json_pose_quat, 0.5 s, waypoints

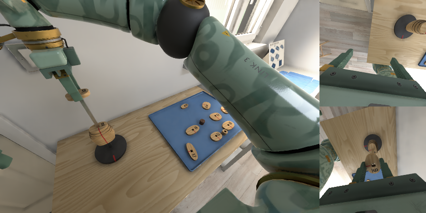R 536 54 342, 0 0 -100, 100 8 0, 38. L 414 256 298, 0 0 -100, 0 -100 0, 110. Base. Head -28 42. Camera 193 -39 519, 66 -35 -67, -47 -88 0
{"right": {"position": [0.536, 0.054, 0.342], "rotation": [0.000, -0.677, -0.736, -0.001], "gripper": 0.038}, "left": {"position": [0.414, 0.256, 0.298], "rotation": [0.000, -1.000, 0.000, 0.000], "gripper": 0.110}, "base": [0.000, 0.000, 0.000], "head": [-0.490, 0.731]}

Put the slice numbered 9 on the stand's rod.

{"right": {"position": [0.536, 0.050, 0.256], "rotation": [0.185, -0.654, -0.714, -0.172], "gripper": 0.036}}
